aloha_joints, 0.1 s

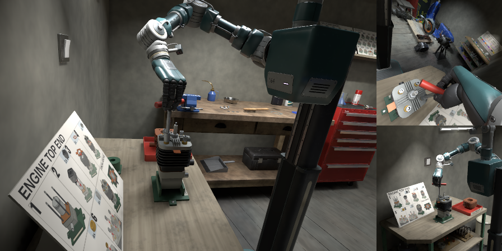R joints 115 25 -127 95 -26 55 93, 457 16 1116, 0 0 -100, -54 84 0, 3, tips 12 32 124, 19 49 125, 4 51 125, -13 51 123, -27 59 112. Torso joints 819. Base. Camera 574 645 1265, -26 -92 -30, -97 23 12
[2.012, 0.444, -2.214, 1.662, -0.456, 0.964, 1.626, 0.03, 0.012, 0.032, 0.124, 0.019, 0.049, 0.125, 0.004, 0.051, 0.125, -0.013, 0.051, 0.123, -0.027, 0.059, 0.112, 0.819, 0.000, 0.000, 0.000]

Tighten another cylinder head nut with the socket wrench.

[1.998, 0.442, -2.204, 1.638, -0.453, 0.991, 1.602, 0.00, 0.018, 0.061, 0.112, 0.020, 0.037, 0.119, 0.005, 0.049, 0.124, -0.011, 0.044, 0.120, -0.026, 0.050, 0.109, 0.819, 0.000, 0.000, -0.001]
